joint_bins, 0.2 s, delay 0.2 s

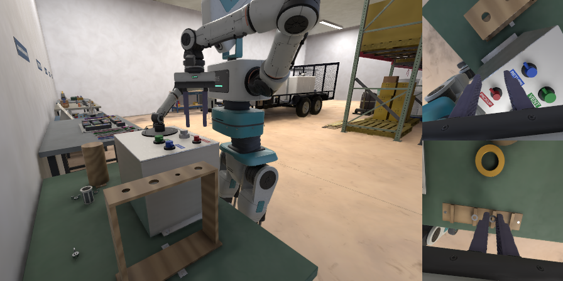R joints 81 72 -119 102 -102 53 24, 367 -409 57, 0 0 -100, 19 -98 0, 14. L joints 142 52 -123 125 -60 82 -47, 342 221 389, 0 0 -100, 95 -33 0, 47. Torso joints 400. Base. Camera 576 847 522, -40 -87 -28, -91 42 -2

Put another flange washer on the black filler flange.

142 133 141 146 134 154 137 21 128 128 128 128 128 128 128 93 128 128 128 128
